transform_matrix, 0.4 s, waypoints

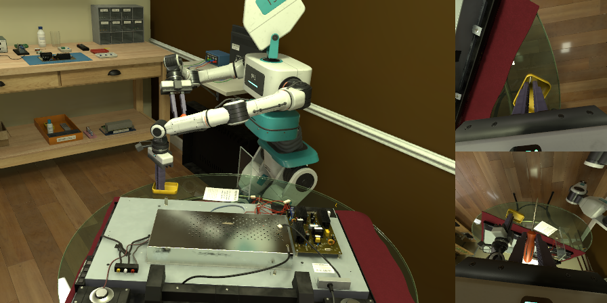R 482 22 249, -1 58 -82, -100 -1 0, 26. L 603 177 17, 0 0 -100, 26 -97 0, 11. Base. Camera 923 1664 888, -34 -84 -42, -94 35 6
right matrix: 0.004 -1.000 -0.005 0.482 -0.818 -0.006 0.575 0.022 -0.575 0.002 -0.818 0.249; gripper: 0.026
left matrix: 0.966 0.259 0.002 0.603 0.259 -0.966 0.000 0.177 0.002 0.001 -1.000 0.017; gripper: 0.011
base: 0.000 0.000 0.000

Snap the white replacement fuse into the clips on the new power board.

right matrix: 0.008 -1.000 -0.006 0.482 -0.819 -0.010 0.574 0.022 -0.574 0.000 -0.819 0.249; gripper: 0.000
left gripper: 0.000
